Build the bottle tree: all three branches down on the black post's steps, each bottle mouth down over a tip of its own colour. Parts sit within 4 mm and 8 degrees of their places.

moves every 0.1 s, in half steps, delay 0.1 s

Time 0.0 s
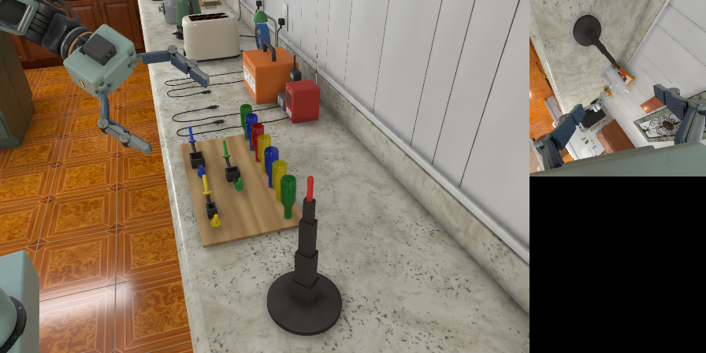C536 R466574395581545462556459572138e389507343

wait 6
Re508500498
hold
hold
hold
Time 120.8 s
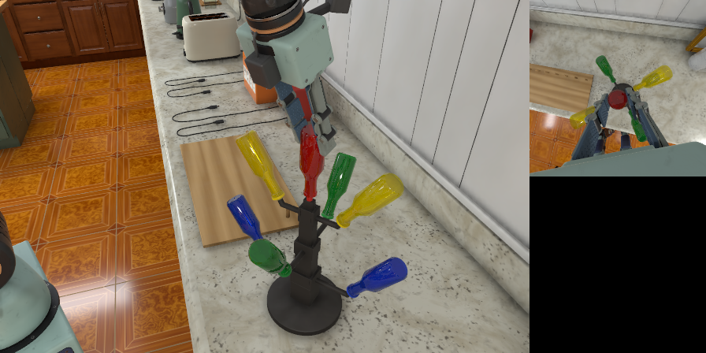C536 R517576379528593524566500425037e410508350

hold
hold
R500502500498500501528
hold
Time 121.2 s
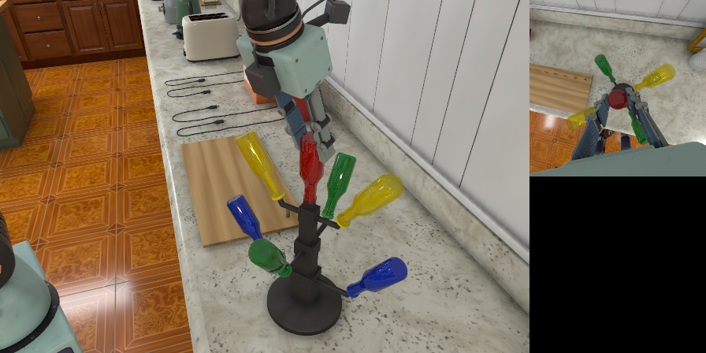C536 R517578379528593524566500425037e410508350

R500500500500500500500
hold
hold
hold
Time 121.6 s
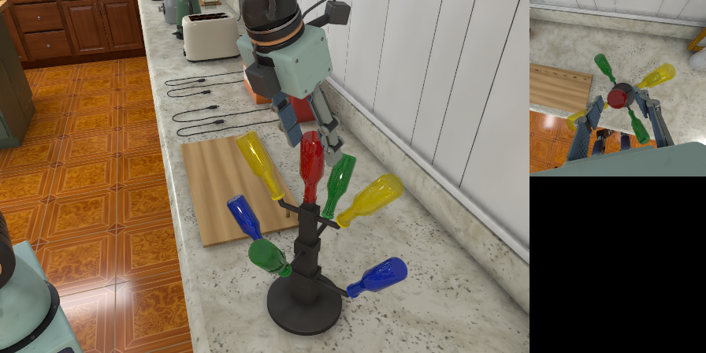C536 R517578379528593524566500425065e410508350

hold
hold
hold
Re499500510
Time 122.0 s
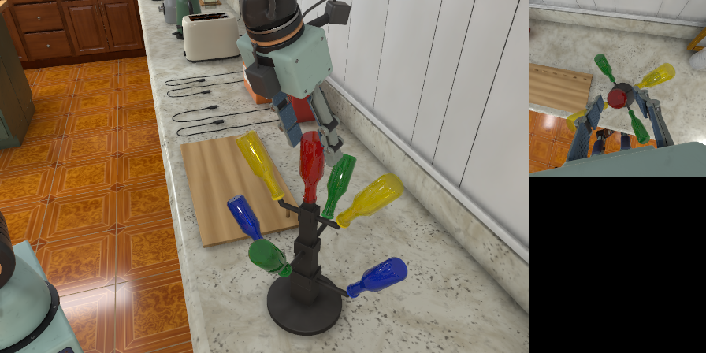C536 R517578379528593524566500425065e410508350

hold
hold
Re499502510
R499492498
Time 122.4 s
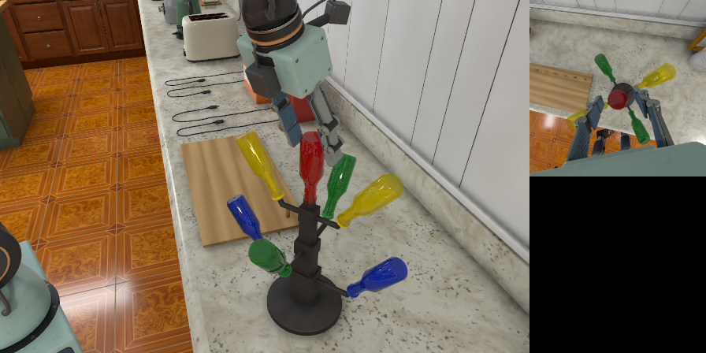C536 R517578379528593524566499425065e410508352

R496474500
R490456487
R479444473
R467446459
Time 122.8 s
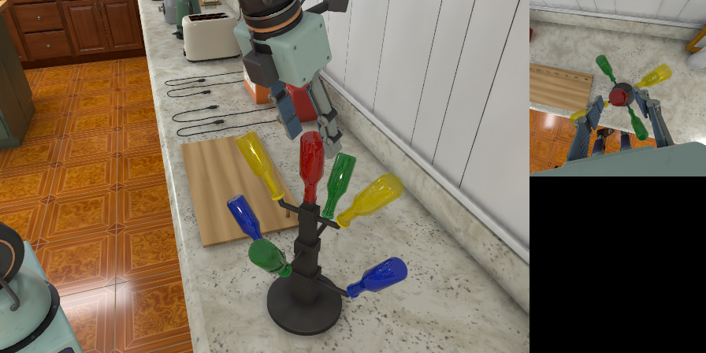C536 R516573378528593524566499425065e409508351

R454458446
R451476441
R456488445
R464496456
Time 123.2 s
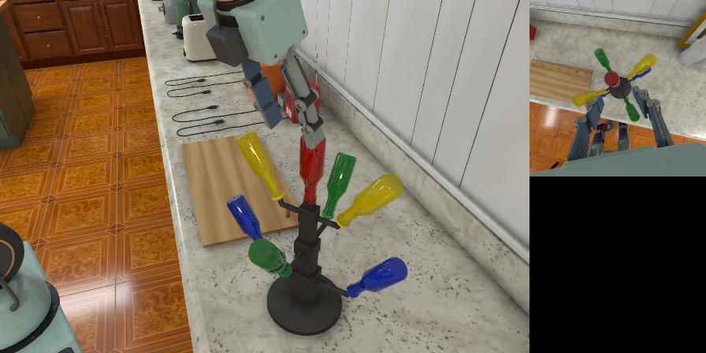C536 R507563368528593524566499425065e400508338

R474500469
R483500480
hold
hold
